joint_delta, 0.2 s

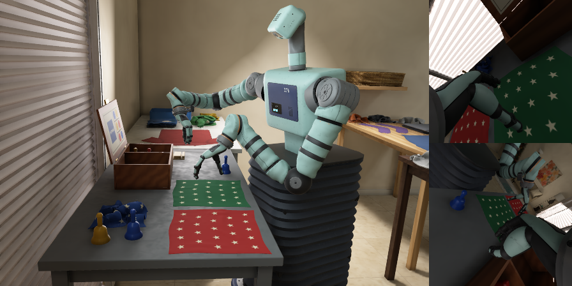R joints 21 70 -10 113 133 -96 -31, 387 -294 136, 1 0 -100, -3 100 -1, 22, tips 13 22 105, 17 56 106, 4 57 105. L joints 27 -1 -40 118 31 -133 90, 405 -2 80, 0 0 -100, -100 0 0, 81, tips 13 10 103, 18 -89 104, 3 -89 105. Torso joints 216. Base. Camera 874 1062 478, -40 -88 -24, -91 41 3

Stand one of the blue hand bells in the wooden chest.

R464507502585489521515501t500500500i500500499m500499500 B500500500
